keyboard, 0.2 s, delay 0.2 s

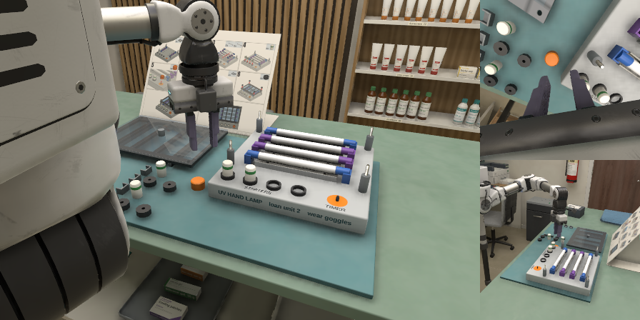R -70 278 583, 1 100 0, 92 -1 39, 30. Base. Camera 394, 0 48 88, 100 -1 0

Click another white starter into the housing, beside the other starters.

> a37 f13 w16 q2
